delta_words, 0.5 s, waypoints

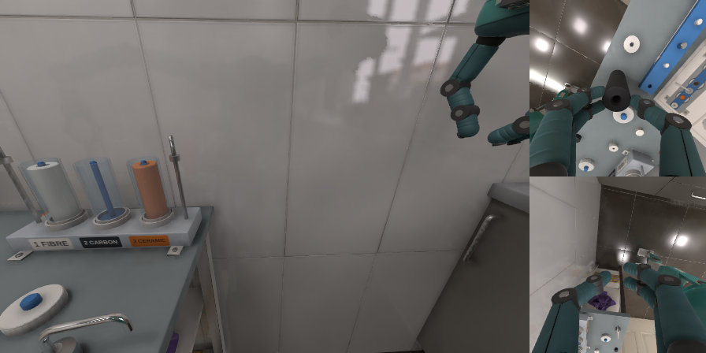R 248 32 213, 1 100 0, 26 0 -97, 16, tips 0 -17 145, 12 16 147, -12 16 147. L -680 158 86, 0 100 0, -48 0 88, 32, tips 0 25 145, 12 -24 146, -12 -24 146. Base. Camera 1075, 0 39 92, 100 0 0

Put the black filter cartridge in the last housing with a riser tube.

R right 0 close 1t500500500i500500500m500499500 L right 135 up 103 away 88 tipaway 0 close 15t500491498i500507498m500507498 B500500500
